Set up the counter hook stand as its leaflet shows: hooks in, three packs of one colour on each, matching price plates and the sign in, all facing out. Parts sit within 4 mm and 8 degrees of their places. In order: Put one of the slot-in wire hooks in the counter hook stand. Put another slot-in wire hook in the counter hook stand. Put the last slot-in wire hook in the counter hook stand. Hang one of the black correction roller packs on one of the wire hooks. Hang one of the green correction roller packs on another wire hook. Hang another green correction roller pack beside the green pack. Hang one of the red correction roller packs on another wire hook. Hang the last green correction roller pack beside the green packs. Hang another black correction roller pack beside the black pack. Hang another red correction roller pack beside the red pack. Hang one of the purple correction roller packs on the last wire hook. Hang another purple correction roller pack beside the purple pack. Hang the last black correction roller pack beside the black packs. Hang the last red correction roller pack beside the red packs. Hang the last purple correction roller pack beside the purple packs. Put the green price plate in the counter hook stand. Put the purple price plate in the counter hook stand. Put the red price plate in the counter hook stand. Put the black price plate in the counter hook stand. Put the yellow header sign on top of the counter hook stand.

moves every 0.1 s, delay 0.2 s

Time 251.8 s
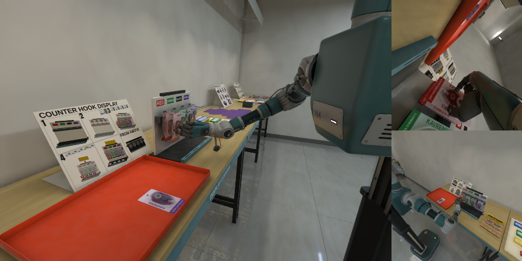C517 R482566471409492542458502409024t516520624i515572625m506545563r490543556l478542551e607526470

R494502502
R498501500
hold
hold
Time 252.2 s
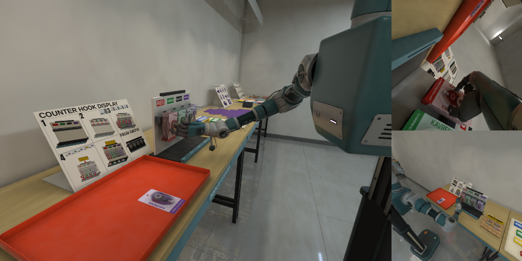C517 R478567473409492542458502409024t515520624i515572625m506545563r490543556l478542551e604528470

Rt501510498i501490498
Rt499500500i500499500
Rt500499500i500501500
Rt500499500i500502500
Rt500499500i500502500
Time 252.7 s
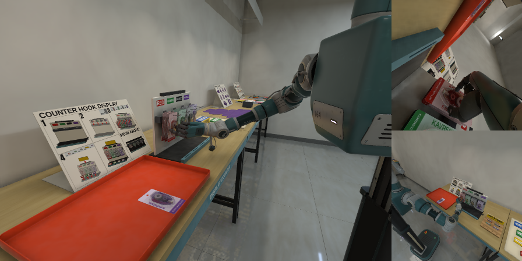C517 R478567473409493542458502409026t515518624i515574625m506545563r490543556l478542551e604528470

Rt500498500i500502500
Rt500498500i500502500
Ri500502500m500499503r500499502l500499501
Rm500499507r501497503l501498505
